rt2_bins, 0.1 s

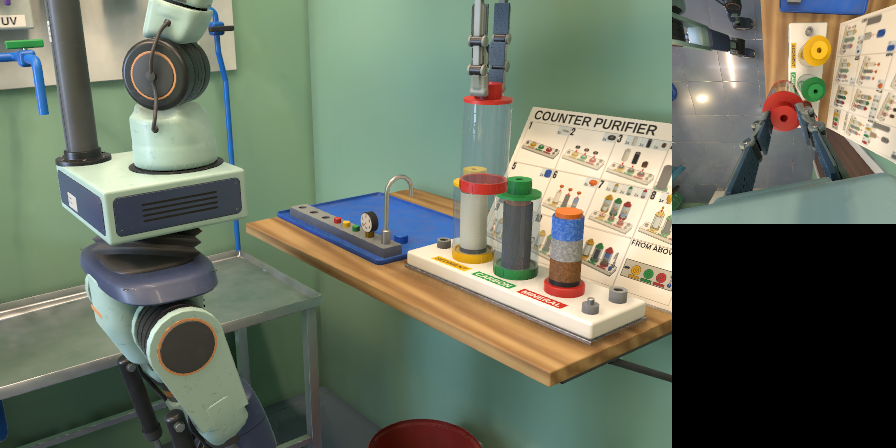R 402 -316 363, -1 1 -100, 96 27 -1, 39. Base. Camera -385 -1095 479, 52 80 -29, 83 -56 -3

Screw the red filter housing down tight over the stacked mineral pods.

0 138 112 126 128 127 148 200 128 128 128
